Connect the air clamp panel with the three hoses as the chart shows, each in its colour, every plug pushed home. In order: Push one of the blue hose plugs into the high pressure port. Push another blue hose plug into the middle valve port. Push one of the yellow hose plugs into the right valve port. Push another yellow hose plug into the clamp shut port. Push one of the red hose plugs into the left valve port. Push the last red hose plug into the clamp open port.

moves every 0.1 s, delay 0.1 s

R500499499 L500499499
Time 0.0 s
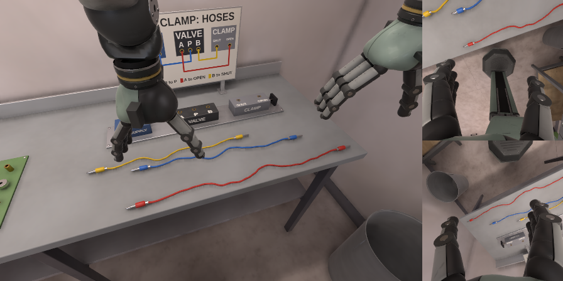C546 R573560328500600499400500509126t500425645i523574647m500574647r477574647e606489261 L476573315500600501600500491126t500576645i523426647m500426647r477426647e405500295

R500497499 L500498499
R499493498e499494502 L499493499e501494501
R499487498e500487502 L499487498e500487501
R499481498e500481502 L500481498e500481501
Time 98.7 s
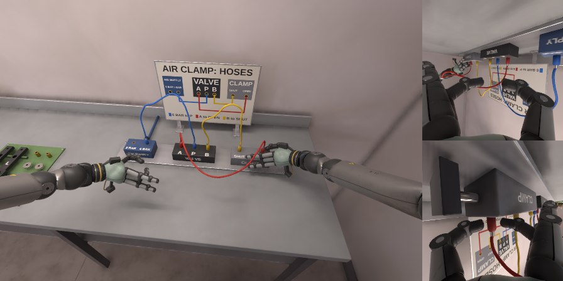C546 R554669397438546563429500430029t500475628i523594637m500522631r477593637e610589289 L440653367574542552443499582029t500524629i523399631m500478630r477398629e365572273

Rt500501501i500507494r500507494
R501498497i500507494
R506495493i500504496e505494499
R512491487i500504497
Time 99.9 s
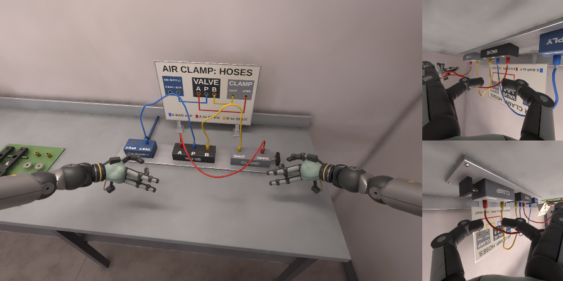C546 R571656367438546563428500430029t500476629i523603629m500522631r477602629e637573263 L440653367574542552443499582029t500524629i523399631m500478630r477398629e365572273

R509492463500499500500
R507494471
R504496484
hold
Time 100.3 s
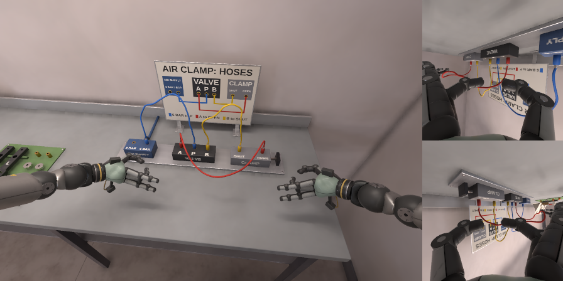C546 R574653353438546563429500430029t500476629i523603629m500522631r477602629e642569253 L440653368574542552443499582029t500524629i523399631m500478630r477398629e365572273

hold
hold
hold
hold
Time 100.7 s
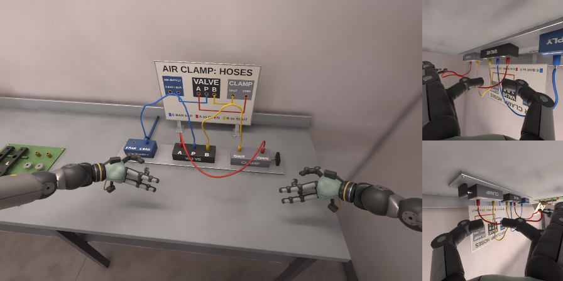C546 R574653353438546563429500430029t500476629i523603629m500522631r477602629e642569253 L440653367574543552443499582029t500524629i523399631m500478630r477398629e365572273

hold
hold
hold
hold
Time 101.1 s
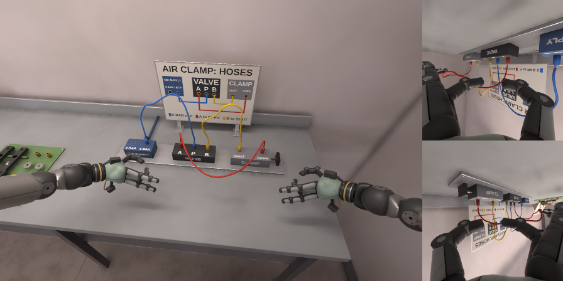C546 R574653353438546563429500430029t500476629i523603629m500522631r477602629e642569253 L440653367574543552443499582029t500524629i523399631m500478630r477398629e365572273

hold
hold
hold
hold
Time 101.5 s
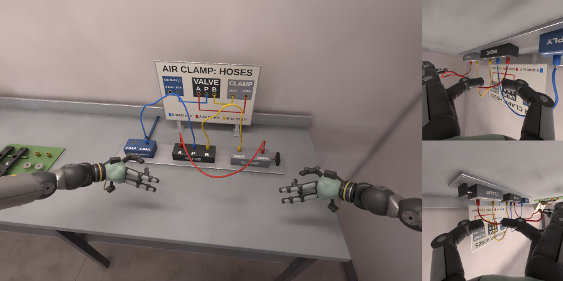C546 R574653353438546563429500430029t500476629i523603629m500522631r477602629e642569253 L440653367574543552443499582029t500524629i523399631m500478630r477398629e365572273

hold
